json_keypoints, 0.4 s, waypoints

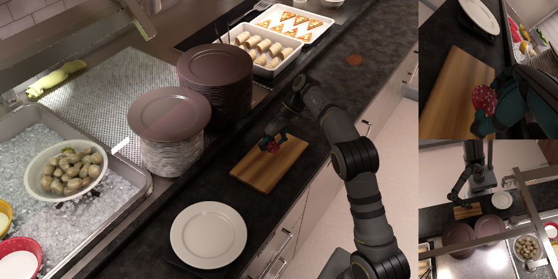R 469 -198 953, 1 0 -100, 42 91 0, 28, tips 13 12 91, 13 67 92, 5 38 54. Camera 81 559 1821, 46 -54 -70, -78 -62 -4
{"arm": {"points": [468.0, -198.4, 1072.8, 459.1, -220.0, 952.7, 479.1, -176.5, 953.0], "thumb": [13.1, 11.9, 91.0], "index": [13.3, 67.3, 92.0], "middle": [5.4, 37.6, 53.9]}}

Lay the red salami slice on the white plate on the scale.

{"arm": {"points": [460.2, -50.6, 1098.2, 453.7, -64.9, 978.1, 467.5, -35.0, 978.3], "thumb": [13.4, 15.4, 90.5], "index": [13.4, 61.8, 89.9], "middle": [5.4, 37.6, 53.8]}}
